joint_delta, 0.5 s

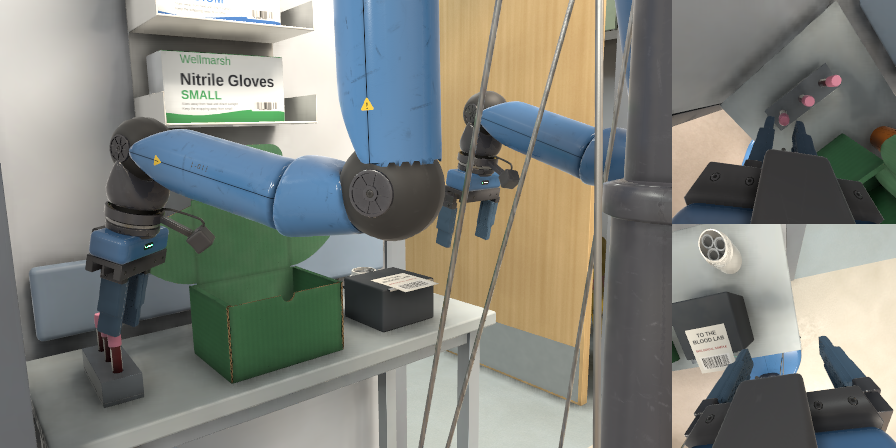R joints 1 -20 128 0 -97 -1, 353 -221 140, 21 0 -98, 0 -100 0, 94. L joints 26 -10 113 -3 -89 13, 387 383 105, 20 16 -97, 64 -77 0, 28. Torso joints 781. Base. Camera -328 538 333, 81 -56 -16, -57 -82 -3

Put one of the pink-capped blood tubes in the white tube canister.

R499501499500500501500 L504507453501540499472 B500500500
